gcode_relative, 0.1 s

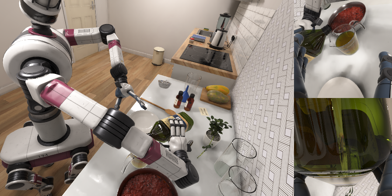R 637 -432 155, 32 95 -3, 5 1 100, 73, tips 0 -48 144, 23 43 146, 0 43 146, -23 43 146. L 452 -311 199, 0 -89 -45, -83 25 -49, 126, tips 0 76 145, 23 -74 147, 0 -74 147, -23 -74 147. Camera 277 -798 683, 38 70 -60, 91 -39 12

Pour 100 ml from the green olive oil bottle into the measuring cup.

T1 G91 G1 X0.2 Y0.2 Z1.5 A0.1 B-0.3 C0.0 S58.0
